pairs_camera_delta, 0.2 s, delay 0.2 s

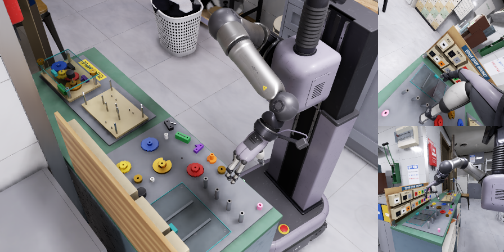R 152 117 1036, 0 67 74, -85 39 -35, 81, tips 13 -11 103, 20 89 104, 5 90 105, -9 34 55. Base. Camera 1054, 0 -68 -74

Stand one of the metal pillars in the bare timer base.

position x=+0 y=+16 z=-23 rotation rx=-0.1 ry=-3.3 rz=-3.7 grip=-19 thumb thumb_x=+0 thumb_y=+14 thumb_z=+1 index index_x=+0 index_y=-16 index_z=+1 middle middle_x=+0 middle_y=-14 middle_z=+0 ring ring_x=+0 ring_y=+0 ring_z=+0 | base forward=+0 left=+0 turn_left=+0.0
